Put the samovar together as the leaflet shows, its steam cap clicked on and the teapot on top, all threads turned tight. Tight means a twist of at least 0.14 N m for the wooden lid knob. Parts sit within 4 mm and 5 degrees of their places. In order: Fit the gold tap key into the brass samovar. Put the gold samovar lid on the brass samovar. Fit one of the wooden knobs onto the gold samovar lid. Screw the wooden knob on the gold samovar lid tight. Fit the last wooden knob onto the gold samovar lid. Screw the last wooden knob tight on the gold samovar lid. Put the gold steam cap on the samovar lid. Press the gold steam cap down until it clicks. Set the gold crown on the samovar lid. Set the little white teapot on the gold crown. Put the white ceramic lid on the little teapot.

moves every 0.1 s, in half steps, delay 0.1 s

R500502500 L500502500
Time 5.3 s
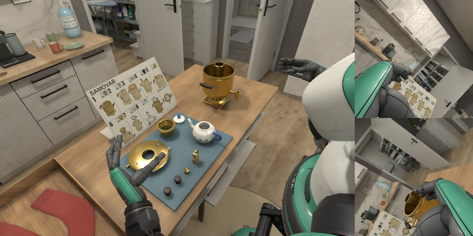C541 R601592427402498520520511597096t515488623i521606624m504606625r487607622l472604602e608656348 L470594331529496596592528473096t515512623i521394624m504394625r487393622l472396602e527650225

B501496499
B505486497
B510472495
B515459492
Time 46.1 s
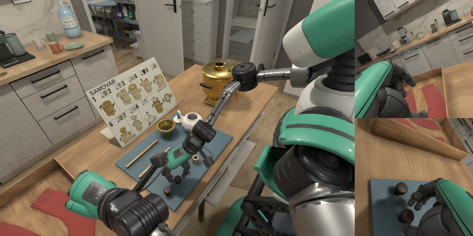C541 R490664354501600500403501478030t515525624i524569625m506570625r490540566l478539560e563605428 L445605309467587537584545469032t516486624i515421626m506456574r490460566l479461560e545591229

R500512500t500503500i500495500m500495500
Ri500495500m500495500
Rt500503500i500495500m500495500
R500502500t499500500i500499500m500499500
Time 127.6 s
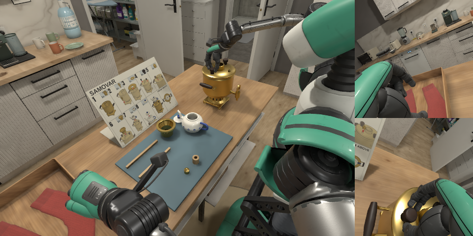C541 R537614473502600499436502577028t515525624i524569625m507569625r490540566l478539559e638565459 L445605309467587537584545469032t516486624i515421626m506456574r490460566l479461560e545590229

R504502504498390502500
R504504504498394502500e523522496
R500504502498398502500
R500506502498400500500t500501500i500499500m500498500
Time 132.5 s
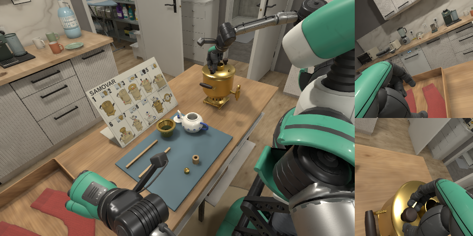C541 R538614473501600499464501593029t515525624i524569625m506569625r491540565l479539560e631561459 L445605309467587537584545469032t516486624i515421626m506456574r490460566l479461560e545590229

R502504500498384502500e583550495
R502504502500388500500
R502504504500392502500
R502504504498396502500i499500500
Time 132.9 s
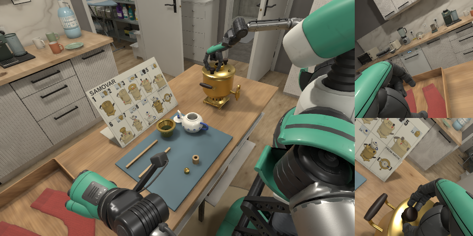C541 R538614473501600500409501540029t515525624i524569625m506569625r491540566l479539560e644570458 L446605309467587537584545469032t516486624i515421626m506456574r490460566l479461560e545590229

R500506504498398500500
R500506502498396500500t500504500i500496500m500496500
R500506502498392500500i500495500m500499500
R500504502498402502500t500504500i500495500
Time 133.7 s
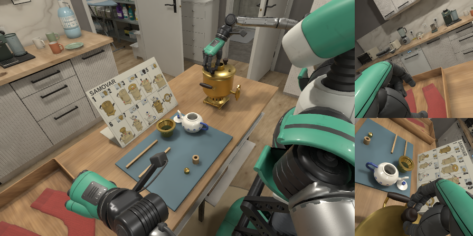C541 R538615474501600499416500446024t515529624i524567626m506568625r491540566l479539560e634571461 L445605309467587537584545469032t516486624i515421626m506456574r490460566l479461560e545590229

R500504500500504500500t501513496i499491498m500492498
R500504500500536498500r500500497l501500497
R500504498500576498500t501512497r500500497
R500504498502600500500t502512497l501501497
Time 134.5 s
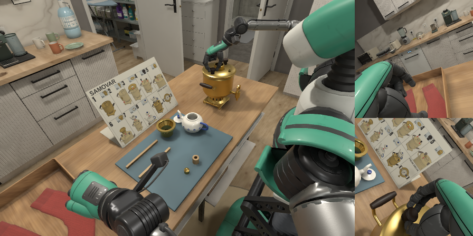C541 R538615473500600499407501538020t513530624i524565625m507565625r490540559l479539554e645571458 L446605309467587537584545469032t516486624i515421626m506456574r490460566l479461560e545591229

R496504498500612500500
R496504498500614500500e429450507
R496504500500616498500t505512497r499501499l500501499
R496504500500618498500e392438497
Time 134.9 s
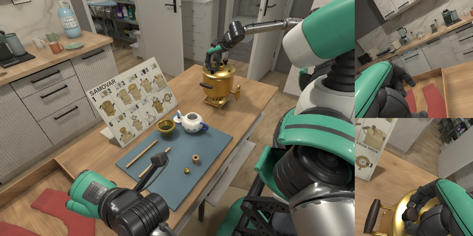C541 R537615473499600498461501592020t514530623i524565625m507565625r490541557l479540552e633564460 L446605309466587537584545469032t516486624i515421626m506456574r490460566l479461560e545590229

R496504500500618496500
R498504502500618496500r500502499l500501499
R498504502500618498500e389478482
R498504502500618498500
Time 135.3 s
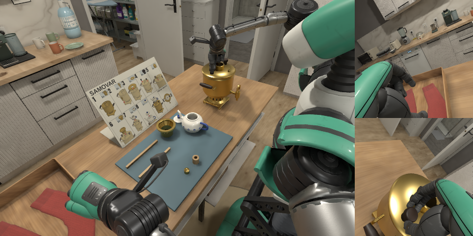C541 R537615473499600500540501592020t515530624i524565625m506564625r490543556l478541551e611557458 L445605309467587537584545469032t516486624i515421626m506456574r490460566l479461560e545590229

R500504502498618498500e406486472
R502504502498616498500e417484467
R502502502498616498500e427490468
R502502502498602498500t502509498i499495499m500498499e444498474
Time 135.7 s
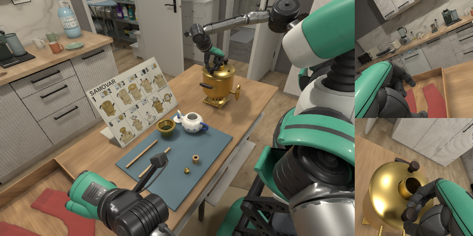C541 R537615474500600500594500534020t515530624i524565625m506564624r490543556l478542551e594555452 L445605309467587537584545469032t516486624i515421626m506456574r490460566l479461560e545590229

R502502502500562500500t500502500i500499500m500499500
R502502500500524500500t500499500i500501500m500501500
Rt501499500i500502500m500501500
Rt501498500i500503500m500502500
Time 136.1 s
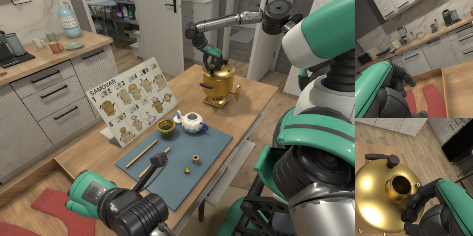C541 R537615474500600500600500506023t514527624i524566626m507565625r490543556l478542551e590556451 L445605309467587537584545469032t516486624i515421626m506456574r490460566l479461560e545590229

Rm500502500
Rt501499500
hold
R500502500500488500500
R500500498500452500500i500501500m500501500r500499502l500499501e520476498
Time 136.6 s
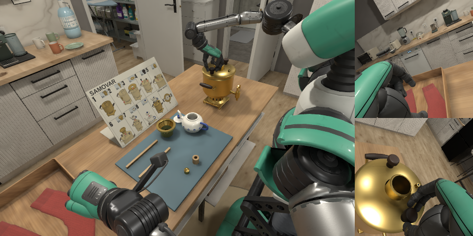C541 R537615474500600500600500509026t515526624i524568626m507567625r490543556l478542551e591555451 L445605309467587537584545469032t516486624i515421626m506456574r490460566l479461560e545590229

R500500498500418500500
R502498496500400500500t500499500r500498506l501498505
R502498496500396500500m500501501r500499504l501499504e567470509
R502498498500396500500
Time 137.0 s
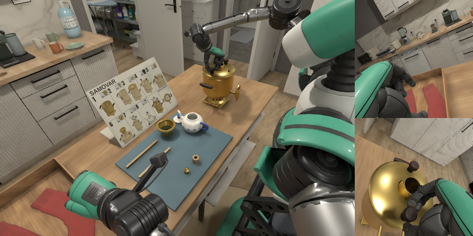C541 R537614473500600499575500566028t515526624i524569626m507568625r490541561l478539555e600550452 L445605309467587537584545469032t516486624i515421626m506456574r490460566l479461560e545590229

R502502498500398500500r500498503l500500502
R502502498500398500500r500498503
R502502498500398502500r500499503l500500502e601544531
R502502500500398502500i499499500
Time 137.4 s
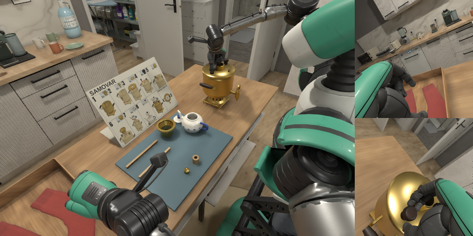C541 R537614473500600499512501599029t515525624i524570626m507569626r490539564l478539557e618553457 L445605309467587537584545469032t516486624i515421626m506456574r490460566l479461560e545590229

R504504500500398500500r500501501l501500502
R502504500500396500500r500501501
R502506500500396500500
R502506500500398500500i500499499
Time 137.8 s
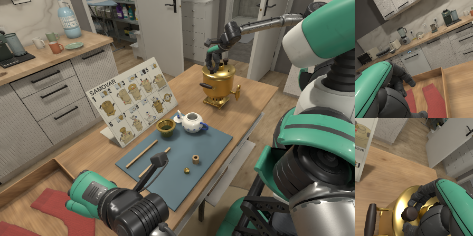C541 R537615473501600499444501583029t515525624i523569626m507569626r490540565l479539559e637564459 L445605309467587537584545469032t516486624i515421626m506456574r490460566l479461560e545590229

R502506500500410500500
R502506502500446502500
R500504502498480502500
hold
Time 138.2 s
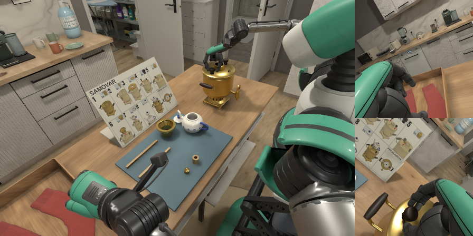C541 R538615473500600499415500552028t515525624i523569625m507569626r490540566l479539559e644570458 L445605309467587537584545469032t516486624i515421626m506456574r490460566l479461560e545590229

hold
Ri500501500m500498499r500500501l500500501
R498502502t500504500i500497500m500494499
Re494490499
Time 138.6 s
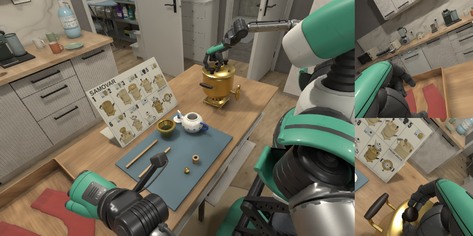C541 R537615473500600499415501553027t515526624i524569625m507567625r490540566l479539560e644570458 L445605309467587537584545469032t516486624i515421626m506456574r490460566l479461560e545590229

Rt500504500m499500500
R500502500t500499500i500497500m500502500
Ri500497500
Rt500501500i500501500m500499500
R500502500500506500500t501512497i499496499m500494498r500500498l500500498
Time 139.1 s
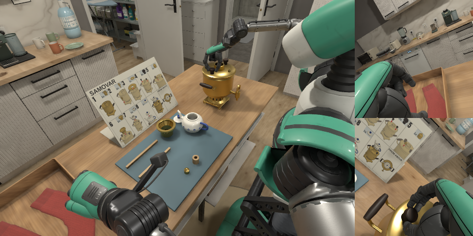C541 R537615473500600499415501553024t515527624i524565625m506567625r490540567l479539560e643569458 L445605309467587537584545469032t516486624i515421626m506456574r490460566l479461560e545590229

R500502498502520500500t502517495i499494498m499492497r500500497
R500502496502530500500l501500497
R500502496500534500500t502517495i499492498m500492497r500500497
R502502498500532498500t504520493i499490497m500490496r500500497l501501498
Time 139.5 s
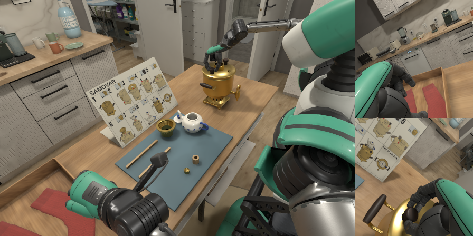C541 R537615473500600500423500564020t514531623i524565625m506565625r490540564l479539557e642568459 L445605309467587537584545469032t516486624i515421626m506456574r490460566l479461560e545590229

R502502498500526498500t505523492i498488496m500488495r500500497l500500498
R502502498500522500500t506526490i498487496m499486494r500500497l500500498
R502502498500520500500t507529488i497486495m499485493r500500497l500500498e488482499
R502502498500518500500t508530487i497485495m499484493l500501498
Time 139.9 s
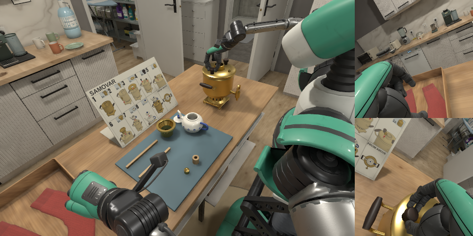C541 R537615473500600499436500577018t512532623i524564625m506565625r490540560l479540555e639566459 L445605309467587537584545469032t516486624i515421626m506456574r490460566l479461560e545590229

R502502498500512500500r500501497l500501498
R500502498500508500500l500501498
R500502500500508498500
R502502500500508498500t509529487i497484494r499501499l500501499
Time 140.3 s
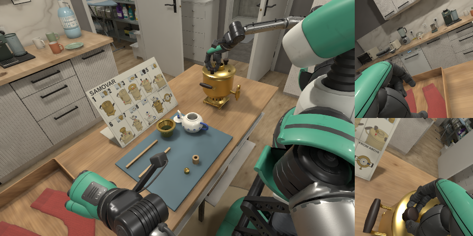C541 R537615473500600500442500582017t512532623i524565625m505565624r490541557l478541552e637564459 L445605309467587537584545469032t516486624i515421626m506456574r490460566l479461560e545590229

R502502500500508500500
R502502500500508500500
R502502500500500500500t510529487r500502499
hold
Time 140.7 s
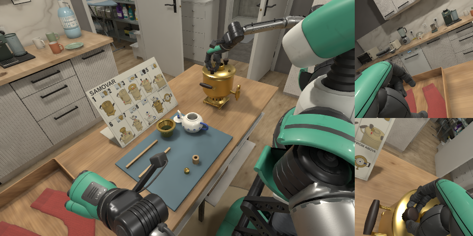C541 R537615473500600500446500584017t512532623i524564625m505565624r490542557l478542551e637564459 L445605309467587537584545469032t516486624i515421626m506456574r490460566l479461560e545590229

hold
hold
hold
R500502500500508500500
R500502500498516500500
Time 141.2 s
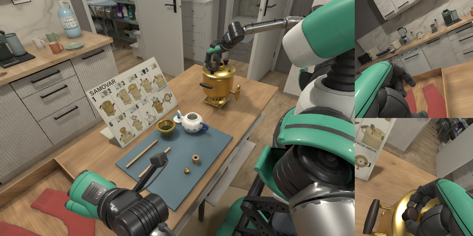C541 R537615473500600500446500584017t513532623i524565625m505565624r490543556l478542551e637564459 L445605309467587537584545469032t516486624i515421626m506456574r490460566l479461560e545590229

Rt511529487i497483494
hold
R502502498500502500500
hold
hold
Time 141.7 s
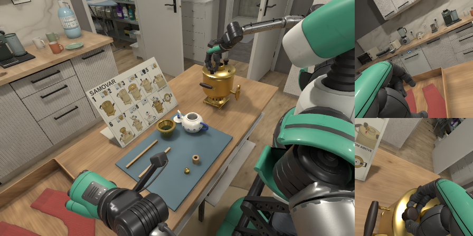C541 R537615473500600499450501587017t513532623i525565625m505565624r490543556l478542551e635563459 L445605309467587537584545469032t516486624i515421626m506456574r490460566l479461560e545590229

R502502500500472500500
R502502500500448500500t509523491i497487495m500488495
R502502500500456500500t502508498i499495499m500496499
R500502498t497500500i500499500m500502500
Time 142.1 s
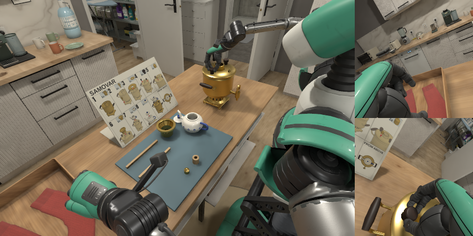C541 R538615473500600499431501572018t517532623i524566625m505563624r490543556l478542551e640567459 L446605309467587537584545469032t516486624i515421626m506456574r490460566l479461560e545590229

Rt496499500i501500500m500503500
R498502496500500500500t496499499i500501499m500503500
Rt498498499i500501499m500503500
Ri500502500
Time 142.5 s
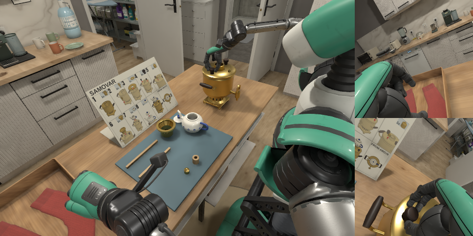C541 R537615473500600499430501571023t513530623i525568625m505568624r490543556l478542551e640567459 L445605309467587537584545469032t516486624i515421626m506456574r490460566l479461560e545590229

Rt500498500m500502500
Rm500501500
Rt501497501i499500500m501500500r500499502l500499501
Ri499499500r500498506l501498505
Rm501499501r500499504l500499503
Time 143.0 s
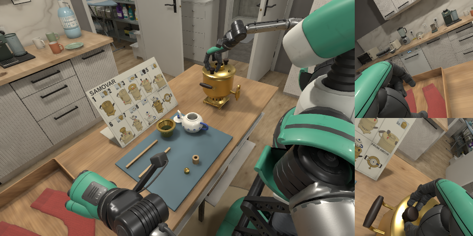C541 R538615473500600499430501571028t514526624i524569625m506569624r490542558l478541553e640567459 L445605309467587537584545469032t516486624i515421626m506456574r490460566l479461560e545590229

Rt501499501r500497504l501499505
Rr500498503l501499504
R500502502t501504500i499496500m500496500r500499505l501499504
R498502502t501505500m500495500
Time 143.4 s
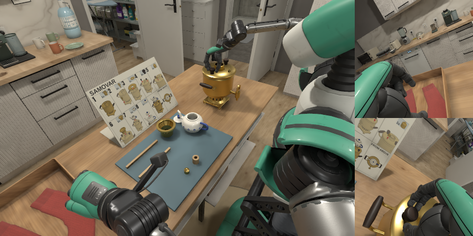C541 R538615473500600499430501571027t515526624i524568625m506568626r490539564l479539558e640567459 L445605309467587537584545469032t516486624i515421626m506456574r490460566l479461560e545590229

R496504502t500505500i500499500m500495500
Rt500504500i500502500m500500499
Rt501504499i500498500m500498499
Rt501510497i499495499m500495498r500501498l500500498
Rr500500497
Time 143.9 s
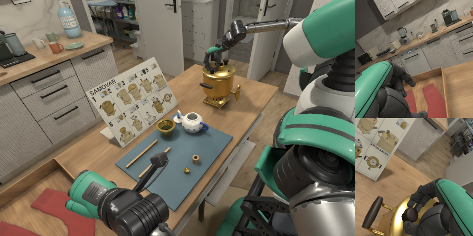C541 R537615473500600499430501571021t515530624i524566625m506565625r490540565l479539559e640567459 L445605309467587537584545469032t516486624i515421626m506456574r490460566l479461560e545590229

R500502500l501500497
R502502498500496500500t501510497i500496499m500494498r500500497
R502502496500492500500r500500497l501501498
R504502496500488500500i499495499l500500498
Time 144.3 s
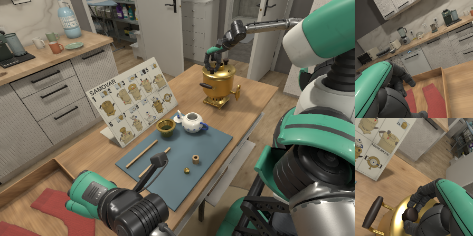C541 R537615473500600500428501570020t515530624i524565625m506565625r490540561l479540556e641567459 L445605309467587537584545469032t516486624i515421626m506456574r490460566l479461560e545590229

R504502496500490500500t501507498i499496499m500495498
R504502496500494500500t500503500i500499500m500498500r500500501l500499500
Rt500499500i500501500m500501500l500500501
Rt500499500m500502500
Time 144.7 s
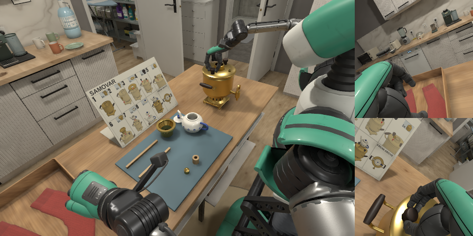C541 R538615473500600499425501566023t515529624i524567625m506566626r490540561l479539555e642568459 L445605309467587537584545469032t516486624i515421626m506456574r490460566l479461560e545590229

R500502500t500498500i500502500m500502500
Rt500498500i500502500m500502500
Rt500497500i500503500m500503500
Rt500497500i500501500l501500501
Rt500497500i500501500r500500502l500500502
hold
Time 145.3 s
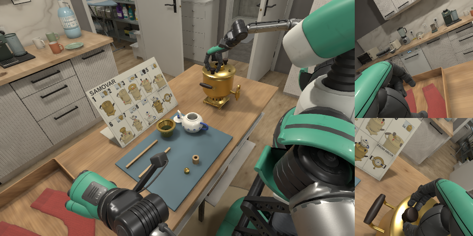C541 R538615473500600499425501566030t515525624i524569625m506570625r490540562l479539557e642568459 L445605309467587537584545469032t516486624i515421626m506456574r490460566l479461560e545590229

Rr500500502l500500502
Rr500500502l500500502
Rt500499500
Rr500500502
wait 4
R500500500
hold
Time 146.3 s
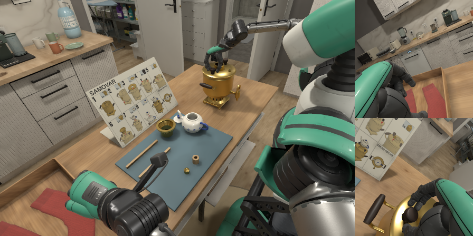C541 R538615473500600499425501566031t515523624i524570625m506570625r490540566l478539559e642568459 L445605309467587537584545469032t516486624i515421626m506456574r490460566l479461560e545590229

hold
hold
R500482500m500499500
R498464496500498500500t500501500e498480496
R491464475500494500500
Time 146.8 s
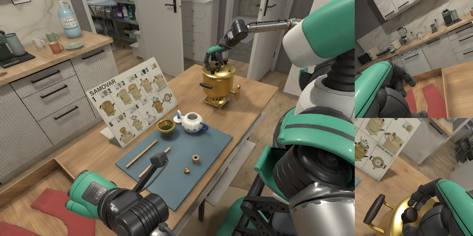C541 R538612473500600499425501566031t515523624i524570625m506570625r490540566l478539559e642567458 L445605309467587537584545469032t516486624i515421626m506456574r490460566l479461560e545590229

R481482450500488500500
R470504422500482500500
R464522406500478500500
R461536395500478498500e455474503
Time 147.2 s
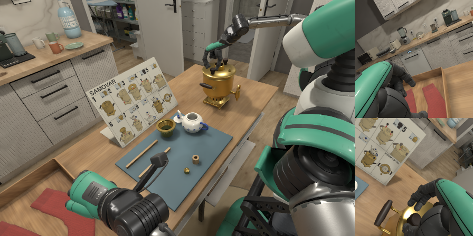C541 R533609461500600500419500559030t515524624i524570625m506569625r490540566l478539559e637563459 L445605309467587537584545469032t516486624i515421626m506456574r490460566l479461560e545590229

R461544395498476500500e448472500
R461548397498476500500
R465552398498476500500
R464552400500478500500
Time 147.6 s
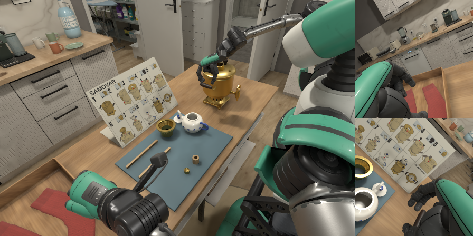C541 R526618440501600499411501545030t515524624i524570625m506569625r490540566l478539559e625559459 L445605309467587537584545469032t516486624i515421626m506456574r490460566l479461560e545590229

R464554400500478502500e426484494
R464554400500476502500
R467554398498476500500
R467554398498476500500
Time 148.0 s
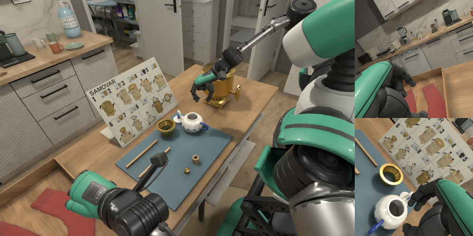C541 R518628420501600500404501530030t515524624i524570625m506569625r490540566l478539559e608557457 L445605309467587537584545469032t516486624i515421626m506456574r490460566l479461560e545590229

R467554398500478502500e412504479
R467552398500478502500e409508470
R467548398500476502500e409510462
R467548398498476500500e414520461
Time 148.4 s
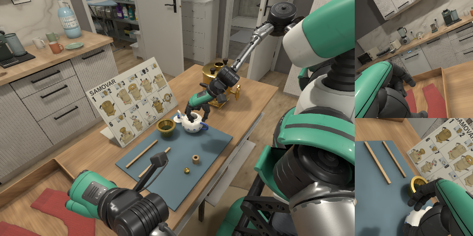C541 R512638399501600500401501514030t515524624i524570625m506569625r490540566l478539559e589560452 L445605309467587537584545469032t516486624i515421626m506456574r490460566l479461560e545590229

R464548400498476500500e416522455
R464550400498478502500e417524449
R464552402500478502500
R467556408500478502500
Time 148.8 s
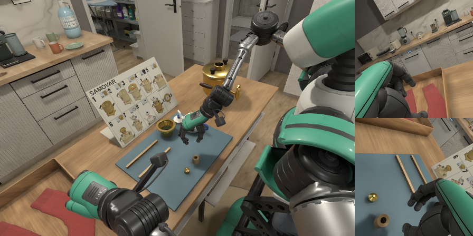C541 R504648379501600500400501498030t515524624i524570625m506569625r490540566l478539559e572566441 L445605309467587537584545469032t516486624i515421626m506456574r490460566l479461560e545590229

R472556423500480502500
R483552452500486502500e469546475
R492542481e488546495
R496526498500498500500e500530504
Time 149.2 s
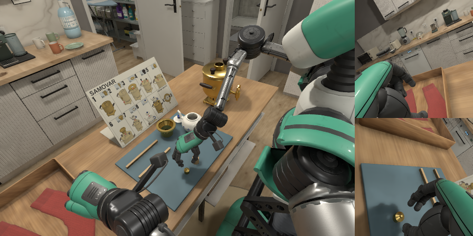C541 R500658365501600500401501485030t515524624i524570625m506569625r490540566l478539559e564576435 L445605309467587537584545469032t516486624i515421626m506456574r490460566l479461560e545590229

hold
hold
hold
hold
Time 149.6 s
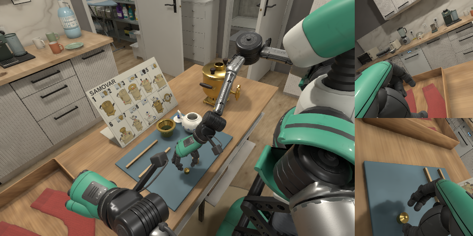C541 R499660365501600500401501485030t515524624i524570625m506569625r490540566l478539559e564578435 L445605309467587537584545469032t516486624i515421626m506456574r490460566l479461560e545590229

R500518502500500502500t500501500i500499500m500499500
R502532502t501507499i499496499m500496499r500500499l501500499
R502538502t500501500i500499500m500499500r499500500l501500500
R500534502t501507499i500496500m500496499r500501498l500500499e503526506
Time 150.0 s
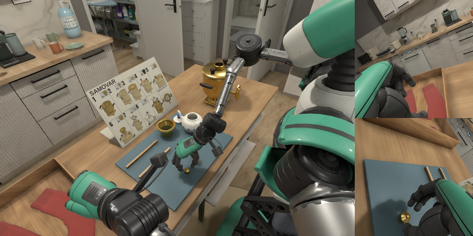C541 R499664365501600500401501485025t515528624i523567625m506567625r490540566l479539559e564581435 L445605309467587537584545469032t516486624i515421626m506456574r490460566l479461560e545590229

R500522500t500499501i500500501m500499501r500500501l500500501
R500512500t500502500i500496500m500496500r500500501
Rt499502501i500495500m500496500r500500501
Ri500494500m500495500
